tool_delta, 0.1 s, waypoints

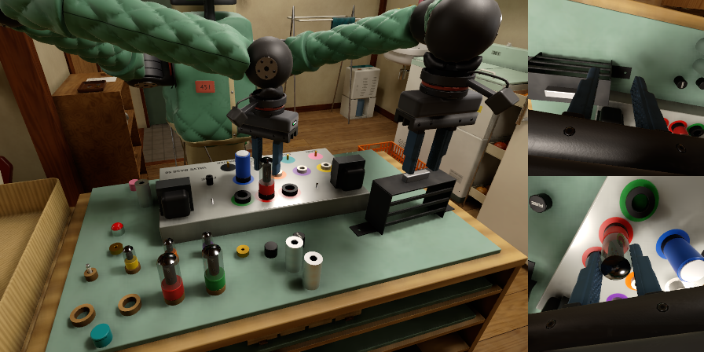R 8 333 596, 0 100 0, -89 0 46, 31. L 264 260 476, 0 100 0, -97 0 -25, 36. Base. Camera 470, 0 51 86, 100 0 0

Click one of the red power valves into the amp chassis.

R500500498500501500513 L500500500500500500500 B500500500
